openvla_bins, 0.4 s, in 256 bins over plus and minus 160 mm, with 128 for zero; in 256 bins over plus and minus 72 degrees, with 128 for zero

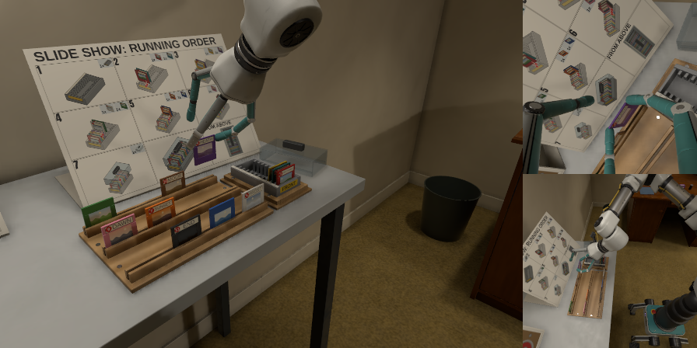R -114 -78 670, -49 44 76, 52 84 -15, 57, tips 0 -34 199, 31 18 200, -30 17 200. Base. Camera 350, 0 -89 -45

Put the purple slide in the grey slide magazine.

192 121 127 129 128 128 79 128 128 128 127 127 127 128 128 128 128 128 128
